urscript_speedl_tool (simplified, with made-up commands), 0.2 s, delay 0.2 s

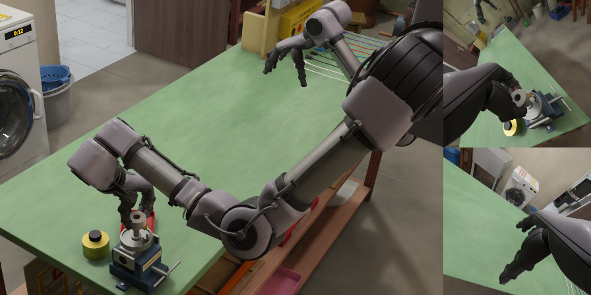R 221 699 1446, 0 100 0, -78 0 63, 96, tips 15 -12 123, 26 105 124, 5 106 125, -16 106 122, -40 102 103. L -130 817 956, 0 100 0, -51 0 -86, 34, tips 15 -22 124, 23 -71 125, 5 -71 125, -12 -42 56, -28 -39 51. Base. Camera 987, 4 55 84, 100 -6 0

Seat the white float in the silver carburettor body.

right: speedl(in_tool([0.000, 0.000, 0.000, 0.00, 0.00, 0.00]), a=5)
right: rq_move(0)
right: set_thumb([0.000, 0.000, 0.000])
right: set_index([0.000, 0.000, 0.000])
right: set_middle([0.000, 0.000, 0.000])
right: set_ring([0.000, 0.000, 0.000])
right: set_little([0.000, 0.000, 0.000])
left: speedl(in_tool([-0.001, -0.002, 0.027, 0.00, 0.00, 0.00]), a=5)
left: rq_move(203)
left: set_thumb([0.000, 0.000, 0.000])
left: set_index([0.000, 0.000, 0.000])
left: set_middle([0.000, 0.000, 0.000])
left: set_ring([0.000, 0.000, 0.000])
left: set_little([0.000, 0.000, 0.000])
set_base([0.000, 0.000, 0.00])
